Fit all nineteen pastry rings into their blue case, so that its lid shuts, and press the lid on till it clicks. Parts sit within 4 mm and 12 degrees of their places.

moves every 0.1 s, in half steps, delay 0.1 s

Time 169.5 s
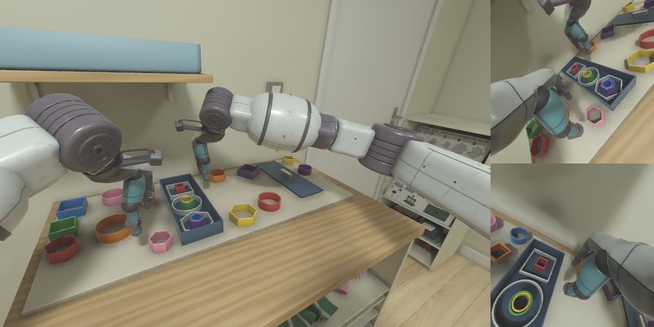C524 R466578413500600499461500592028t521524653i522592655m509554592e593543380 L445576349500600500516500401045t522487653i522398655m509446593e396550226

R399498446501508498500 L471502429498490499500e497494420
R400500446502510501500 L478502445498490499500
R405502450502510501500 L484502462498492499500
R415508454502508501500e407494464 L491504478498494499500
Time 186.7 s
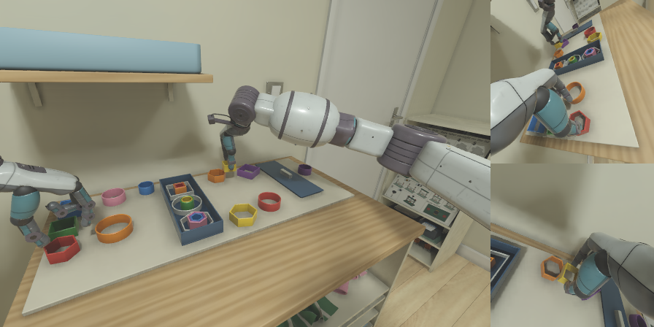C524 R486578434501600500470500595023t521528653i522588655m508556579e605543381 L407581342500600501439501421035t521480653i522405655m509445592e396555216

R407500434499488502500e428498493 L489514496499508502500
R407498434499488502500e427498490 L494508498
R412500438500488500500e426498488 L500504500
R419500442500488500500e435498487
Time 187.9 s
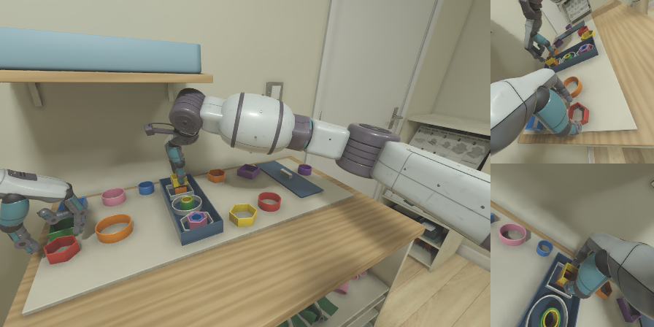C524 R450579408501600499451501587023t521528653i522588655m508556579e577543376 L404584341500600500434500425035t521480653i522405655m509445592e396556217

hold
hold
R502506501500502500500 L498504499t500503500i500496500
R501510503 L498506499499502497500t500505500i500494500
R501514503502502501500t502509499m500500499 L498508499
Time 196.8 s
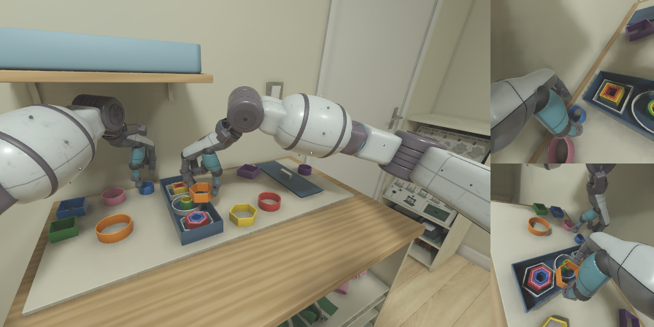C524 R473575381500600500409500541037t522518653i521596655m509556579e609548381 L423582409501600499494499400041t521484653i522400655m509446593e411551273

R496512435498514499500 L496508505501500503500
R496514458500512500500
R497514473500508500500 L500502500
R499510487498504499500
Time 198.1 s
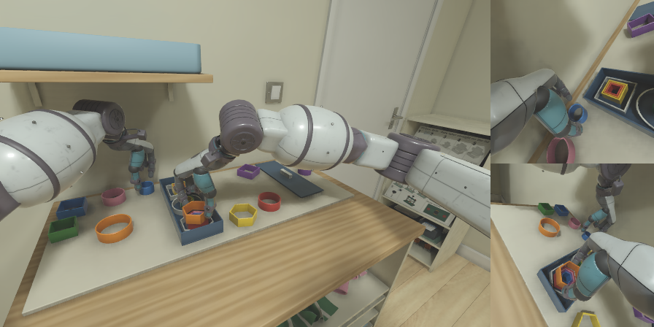C524 R472581368500600500414500551037t522518653i521596655m509556579e606549381 L422585410500600499494499400041t521484653i522400655m509446593e412553273

R500524500e500506500 L500518500
R500522500 L502518501
R500518500502500501500 L502514501
R500510500 L500506500
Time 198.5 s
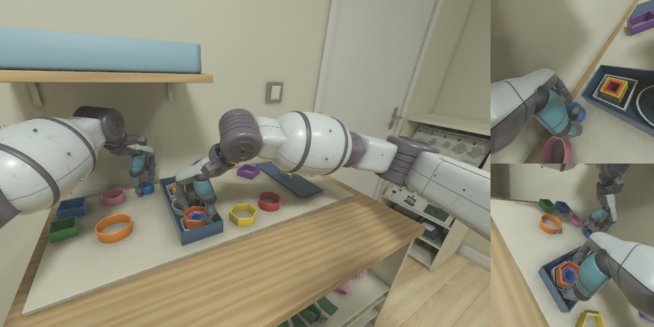C524 R472586368500600500414500551037t522518653i521596655m509556579e606551381 L422588410500600500494500400041t521484653i522400655m509446593e411555272

hold
hold
hold
Rt500509499i501492499 L500502500t500499500i500502500
R500502500t500503500i500497500 Lt500495500i500505500
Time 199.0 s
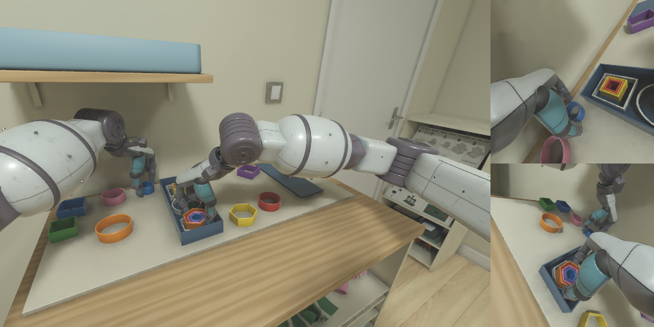C524 R472587368500600501414499551037t522518653i521596655m509556579e606552381 L422589410500600501494501400041t521484653i522400655m509446593e411555272

Rt500499500i500501500 L500502500t500492500i500508500
Lt500489500i500510500
Rt500499500i500501500 Lt500490500i500505500
R500498500t500499500 Lt500497500i501505500
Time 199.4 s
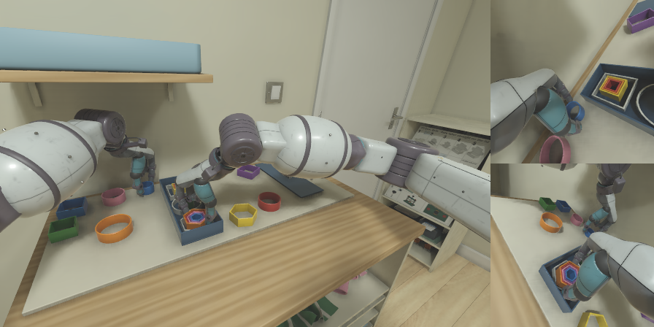C524 R472587368500600501414499551039t521517653i521597655m509556579e606552381 L422589410500600501494501400030t521477654i522408655m509446593e411556272

R500488500t500497500i500503500 Lt500501500i500503500
R500476500t500493500i500507500m500499504 L500498500t501497499i501507499m500500498
R502464501t500495500i500506500m500499508 L500490500t501492498i501510498m500501496
R503460503t500498500m500498509 L500478500t501489498i501510498
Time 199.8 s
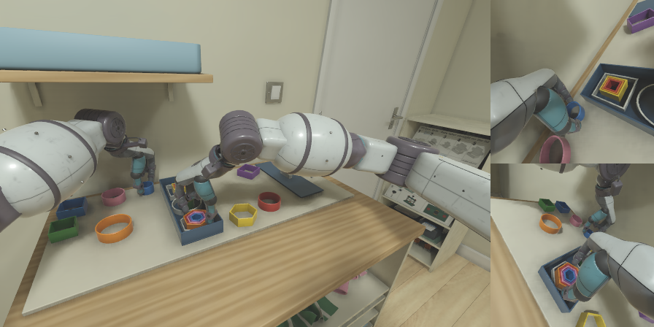C524 R472586368500600501414499551042t522515653i521599655m509556579e606551381 L422589410500600501494501400028t521476654i522410655m509446593e411556272

R512464513m500500509 L503464499t501488498i501511498m500500496
R525476524m500500506e523484500 L507456498m500500496
R541490539498502499500e547490500 L517456494499498502500m500500496
R555498552m500500502 L528462487m500500496
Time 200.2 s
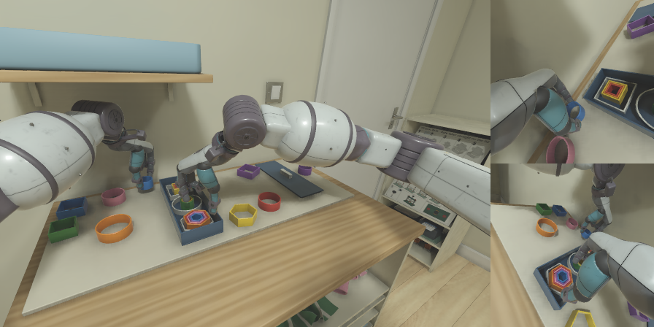C524 R474579370500600501414499551047t522512653i521604655m509554590e609548381 L422584409500600501494501400026t521475653i522412654m509446588e411553273

R571500567 L545476476498498499500
R580500577 L558488470498498499500m500500496
R585500581500502500500e589504490 L566494465e487494476
R587502581e586500487 L571496462500498500500m500500497e487494476
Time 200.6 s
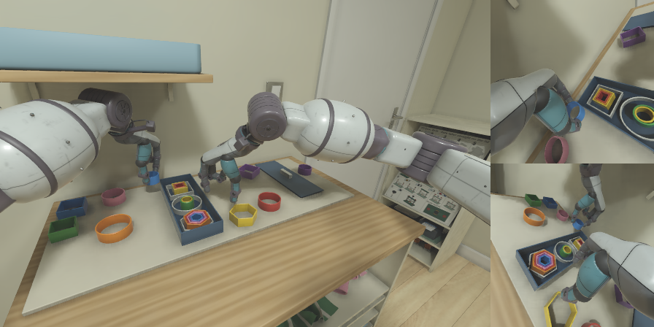C524 R488578383500600500415500552047t521512653i521604655m509554593e624549380 L431578405500600500496500400026t521475653i522412654m509446583e410551270

R587500581e583502484 L572498461m500499498e490498481
R587500581e576504483 L574500461e494500483
R585500581e573504480 L574502461
R585500582e567504480 L571502462498498499500m500499499
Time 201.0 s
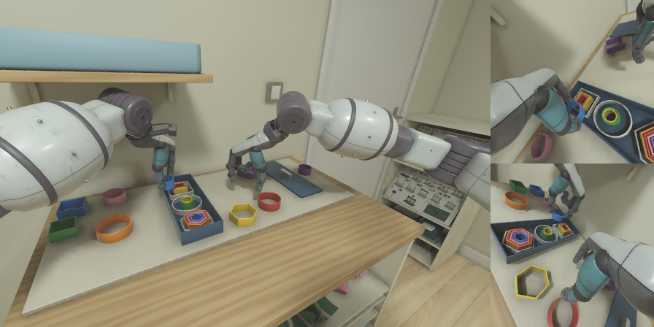C524 R506578400500600500415499553047t521512653i521604655m509554593e641549377 L446577397499600501497501400026t521475653i522412654m509445580e407550266

R585500581e561504480 L561504467
R587500581499502497500e552502481 L548506475
R585500581e550502480 L532510482
R585500582500502500500e546504481 L519510490498498499500
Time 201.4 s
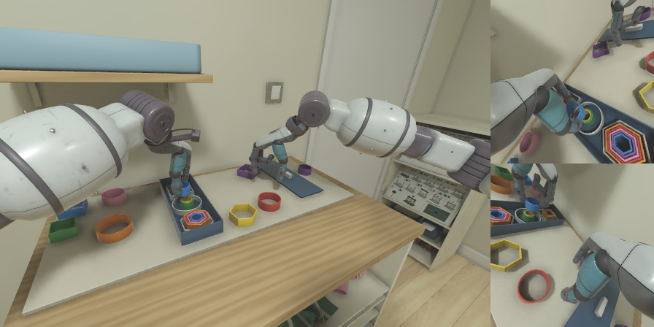C524 R524578417500600500415500553047t521512653i521604655m509554593e654550373 L459578390499600500498500400026t521475653i522412654m509444579e407550264

R585502581e543500482 L508510495
R585502581
R587500581501502498500 L503502499
R585500581
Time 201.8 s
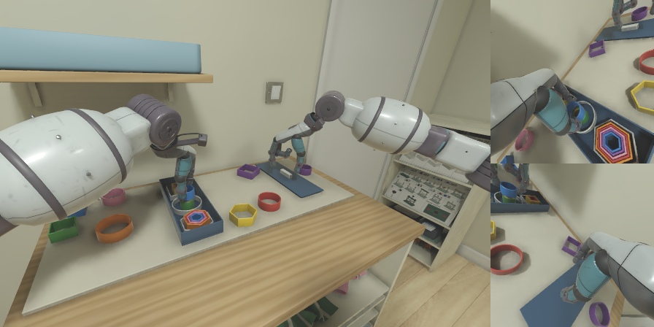C524 R542578434500600500416500554047t521512653i521604655m509554593e662551369 L461580388499600499499499400026t521475653i522412654m509444579e407551264

R580502577
R574506570e516498491
R562510557500502500500
R548512543
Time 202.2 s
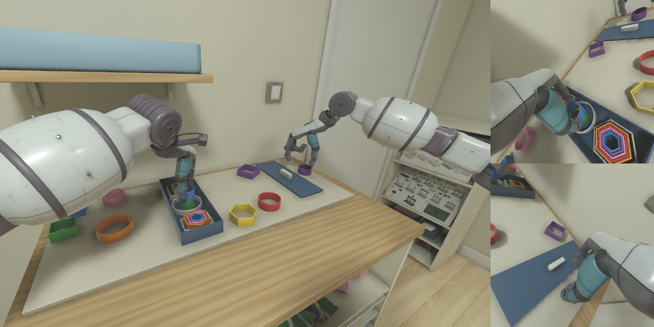C524 R557578448500600500416500554047t521512653i521604655m509554593e666551367 L462580388499600499499499400026t521475653i522412654m509444579e407551264

R530518528
R516518519
R509514510
R503508503
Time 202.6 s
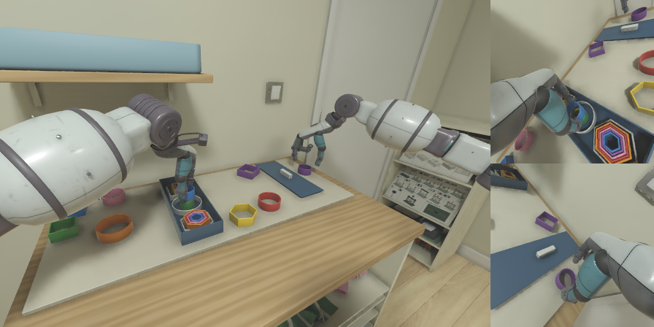C524 R566582457500600499416500555047t521512653i521604655m509554593e667552366 L462580388499600499499499400026t521475653i522412654m509444579e407551264

hold
R500502500
R500500500
hold
hold
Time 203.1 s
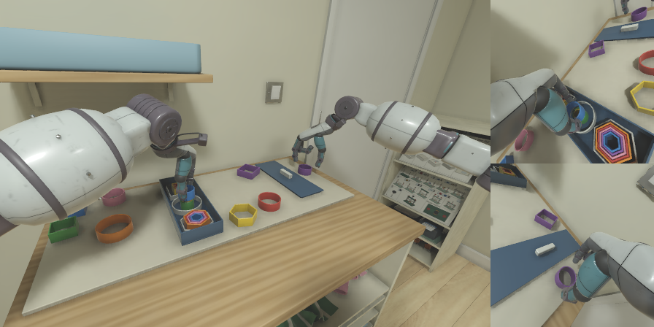C524 R567583457500600500416500555047t521512653i521604655m509554593e667553366 L461580388499600499499499400026t521475653i522412654m509444579e407551264

R498504499 L500504500501500498500
R498508499 L500508500
R497512501 L498514499
R497512501 L499518502
R498516499 L499522502
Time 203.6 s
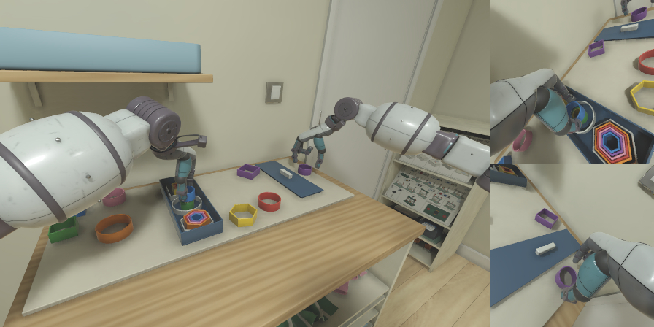C524 R567584457500600500416500555047t521512653i521604655m509554593e667553366 L461581388500600500499500400026t521475653i522412654m509444579e407552264

R500520500 L500524500
R502518501 L498522499502500501500
R500514500 L500518500
L500510500
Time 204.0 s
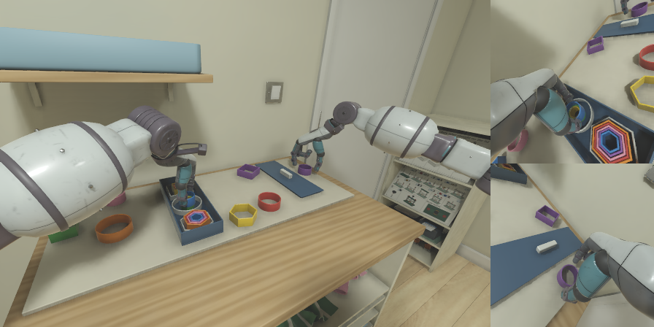C524 R567588457500600500416500555047t521512653i521604655m509554593e667555366 L461586389500600500499500400026t521475653i522412654m509444579e406554263

hold
hold
hold
R500502500t500504500i500498500 Lt501494499i500505499
Rt500507500i500494500 L500502500t499500500i500501500
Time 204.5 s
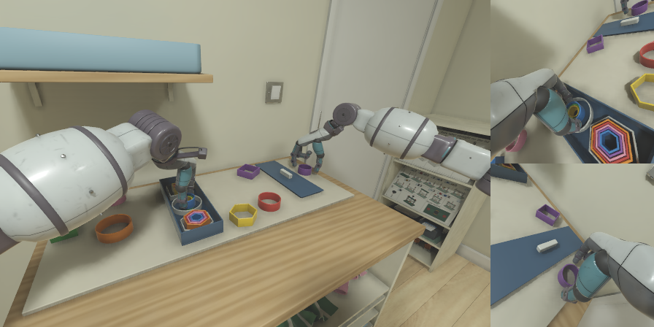C524 R566588457500600500416500555047t521512653i521604655m509554593e667555366 L461587389500600500499500400026t521475653i522412654m509444579e406555263

Rt500510500i500491500 Lt500501500i500499500
Rt500511500i501489500 Lt500501500
Rt500501500i501498500 Lt500501500i500499500
Rt500505499i501495499m500500498 L500498500i500499500
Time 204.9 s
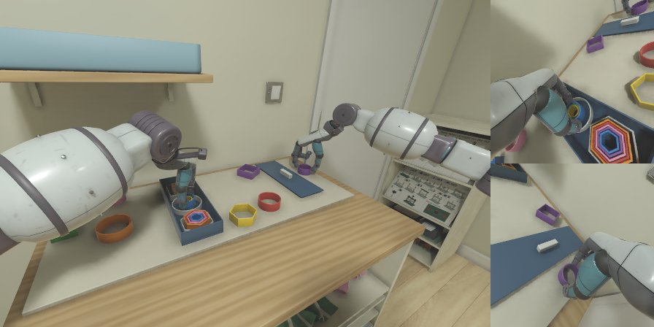C524 R566589457500600500416500555033t522521653i521596655m509554593e667555366 L461588389500600500499500400029t521476653i522410655m509444579e406555263

Rt501508499i501492499m500499496 L500490500t500505500i499495500m500500501
R500498500t501510499i501490499 L499480502t500508500i499491500m500501506
R500490500t501510499i501489499m500500496 L499468502t501510500i500488500m500502509
R500476500t500511499m500500496 L496462500t501511500i500488500m500502509e499476502
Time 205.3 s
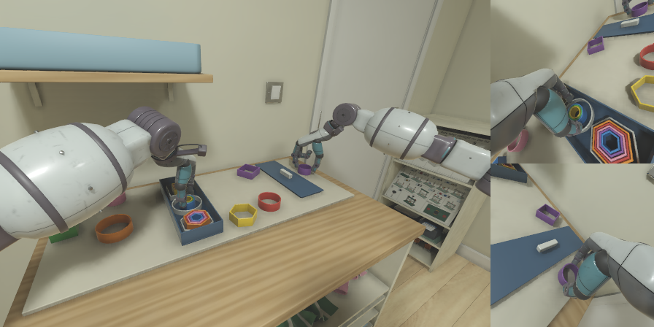C524 R566589457500600500416500555030t522523653i522594655m509553589e667555366 L461585389500600500499500400037t521482653i521404655m509445582e406554263

R498462499i501489498m500500496e500478500 L483468500t500511500i500488500m500500507
R493452495m500500496e497476501 L468480501500502500500t500509500i500491500m500499505
R481454487t500511498m500500496 L449492505
R469464480 L431498507m500500502
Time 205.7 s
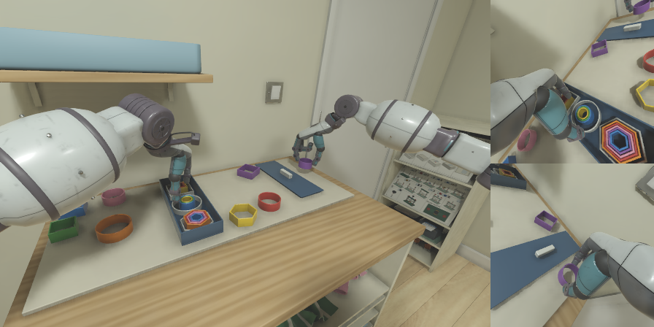C524 R566582457500600500416500555030t522522653i522593654m509554585e667552367 L458579389500600500498500400054t521493653i521391655m509446591e406550263

R452476469i501490499m500500497 L417502510498502499500i500499500
R438484460 L409502509
R421494449502498501500m500501498 L405502510
R410498443e469496514 L403500509e494498487
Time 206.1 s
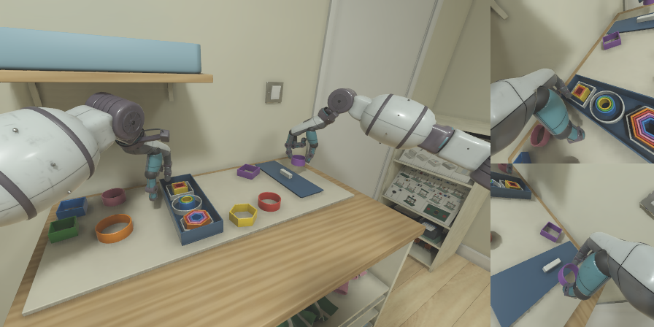C524 R557576451500600500416500555030t521523653i521594655m509554581e664550368 L442579391500600500497500400058t521496653i521389655m509446592e405551259

R403502439e464494517 L405502508500502500500e495496490
R404500437i502489499m500501499e457494518 L405500508e496498492
R404502437e453498519 L407504508e499502502
R405498439500498500500e448496519 L411504510501502503500e501502503
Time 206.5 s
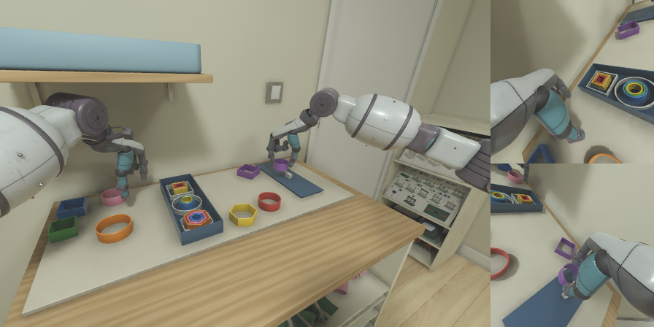C524 R535576437500600501416500554031t521523653i522594655m509555579e657550372 L420579393501600500496500400058t521496653i521389655m509446593e404551257

R406500438e446498520 L424510508e502504505
R406500438e442498519 L440512506e502504507
R404502437499498502500e437498520 L463516503500500500500e501504503
R405500439e436496517 L478514502
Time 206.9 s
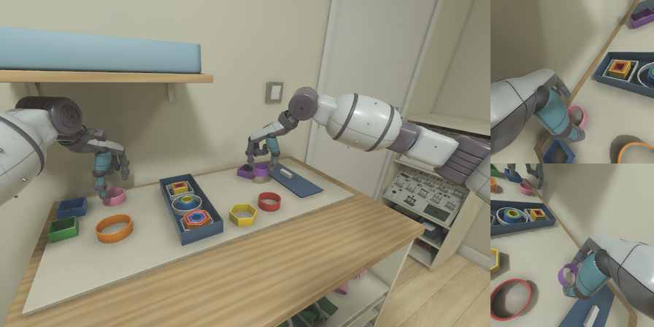C524 R515576424500600500416500553031t521523653i522594655m509555579e645549376 L405581394501600500495500400058t521496653i521389655m509446593e404552258

R406500438e432496516 L489512500
R406498438e424494515 L496506500
R404500437e420494513
R403500439502498501500e419494511
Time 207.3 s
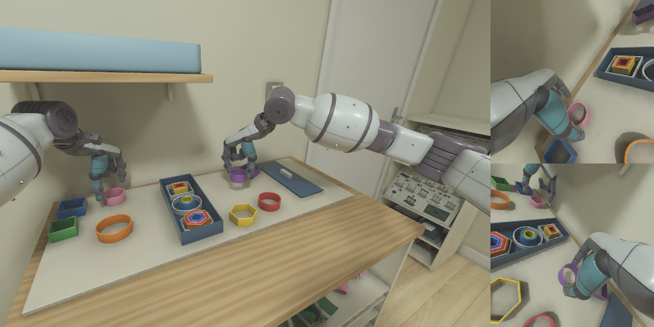C524 R496576411500600500415500553031t521523653i522594655m509555579e631548379 L403583395501600500495500400058t521496653i521389655m509446593e404553259

R405500439e416494507
R407500440e413494504
R411502441e418494502 L500500500
R416504444e422496499
